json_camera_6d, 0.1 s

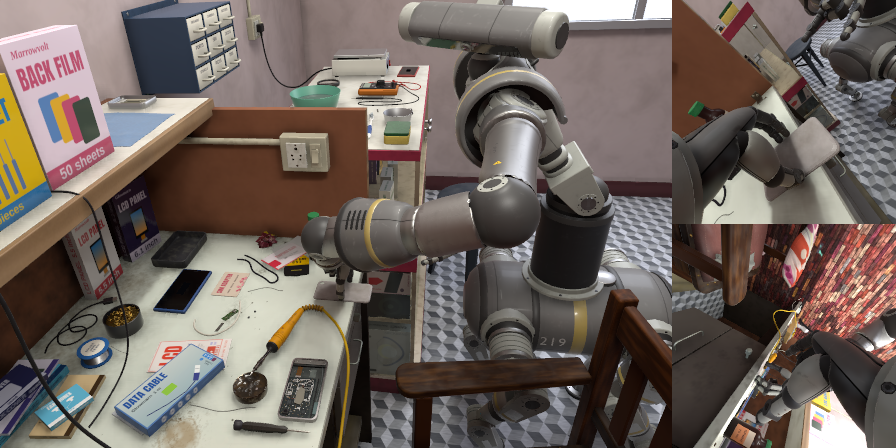R 187 56 1070, -93 30 20, -2 51 -86, 56, tips 12 -7 104, 13 85 105, 5 37 62, -8 34 55, -18 33 50. L 16 127 1015, 5 86 51, -18 51 -84, 46, tips 12 -10 104, 20 -69 105, 5 -69 106, -8 -34 56, -18 -33 50. Camera 1386, -6 -86 -50
{"right": {"position": [0.187, 0.056, 1.070], "rotation": [0.362, 0.809, 0.464, -0.025, 0.506, -0.862], "gripper": 0.056, "thumb": [0.012, -0.007, 0.104], "index": [0.013, 0.085, 0.105], "middle": [0.005, 0.037, 0.062], "ring": [-0.008, 0.034, 0.055], "little": [-0.018, 0.033, 0.050]}, "left": {"position": [0.016, 0.127, 1.015], "rotation": [0.982, 0.049, -0.183, -0.182, 0.505, -0.843], "gripper": 0.046, "thumb": [0.012, -0.010, 0.104], "index": [0.020, -0.069, 0.105], "middle": [0.005, -0.069, 0.106], "ring": [-0.008, -0.034, 0.056], "little": [-0.018, -0.033, 0.050]}}

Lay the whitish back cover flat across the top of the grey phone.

{"right": {"position": [0.187, 0.056, 1.070], "rotation": [0.361, 0.809, 0.464, -0.025, 0.506, -0.862], "gripper": 0.056, "thumb": [0.013, -0.007, 0.104], "index": [0.013, 0.086, 0.105], "middle": [0.005, 0.037, 0.062], "ring": [-0.008, 0.034, 0.055], "little": [-0.018, 0.033, 0.050]}, "left": {"position": [0.025, 0.128, 1.014], "rotation": [0.982, 0.048, -0.185, -0.183, 0.505, -0.843], "gripper": 0.046, "thumb": [0.012, -0.010, 0.104], "index": [0.020, -0.069, 0.105], "middle": [0.005, -0.069, 0.105], "ring": [-0.009, -0.033, 0.055], "little": [-0.018, -0.033, 0.050]}}
